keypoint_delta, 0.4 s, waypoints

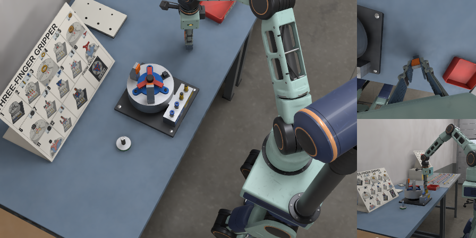R 51 1775 1068, 1 100 1, -6 -1 100, 23. Base. Camera 1849, 1 92 39, 100 -1 0

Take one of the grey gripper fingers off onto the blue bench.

R500503499501501481500501519 B500500500
